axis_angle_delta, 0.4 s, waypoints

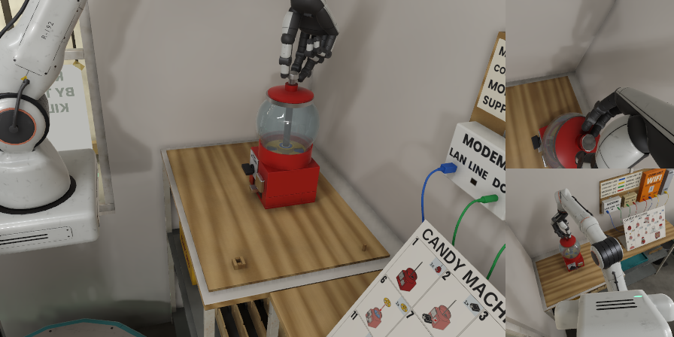R 670 92 360, -27 -20 -94, 77 54 -33, 38, tips 21 37 176, 34 96 178, 9 96 178, -14 57 93, -30 56 85. Base. Camera 248 -882 701, 28 81 -51, 95 -30 5

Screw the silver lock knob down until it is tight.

position: -0.1 -0.1 0.0; rotation: 0.02 0.01 1.00 39.8; gripper: 3.8; thumb: -0.1 0.0 0.0; index: 0.0 0.0 0.0; middle: 0.0 0.0 0.0; ring: 0.0 0.0 0.0; little: 0.0 0.0 0.0
base: 0.0 0.0 0.0
